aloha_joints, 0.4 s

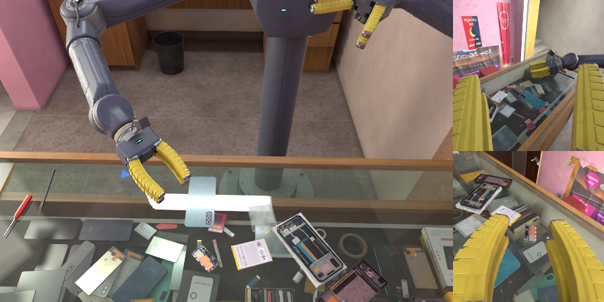R joints 57 77 -72 95 -31 20 -82, 665 -464 152, 78 54 -31, 57 -82 0, 52. L joints 74 31 -59 142 50 -66 -93, 471 -66 412, 51 -86 -7, -84 -51 19, 110. Camera 1161 -427 798, -67 11 -74, 16 99 0
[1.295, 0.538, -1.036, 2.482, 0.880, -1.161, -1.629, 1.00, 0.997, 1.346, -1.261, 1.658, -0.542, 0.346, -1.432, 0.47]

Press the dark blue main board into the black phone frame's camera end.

[1.295, 0.539, -1.036, 2.481, 0.880, -1.160, -1.629, 1.00, 1.059, 1.344, -1.350, 1.696, -0.581, 0.209, -1.288, 0.46]
